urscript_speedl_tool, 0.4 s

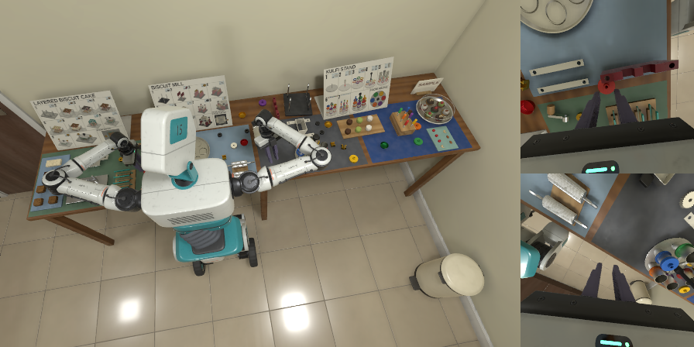R 47 1212 694, 18 95 -25, 82 -1 57, 26. L -673 1315 713, 0 100 0, 11 0 -99, 34. Base. Camera 2175, -1 89 45, 100 2 0

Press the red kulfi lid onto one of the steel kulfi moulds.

speedl(in_tool([0.000, -0.001, 0.000, 0.00, 0.00, 0.01]), a=5) # right
rq_move(204) # right
speedl(in_tool([0.009, 0.001, 0.013, 0.00, 0.00, 0.00]), a=5) # left
rq_move(187) # left
set_base([0.000, 0.000, 0.000])
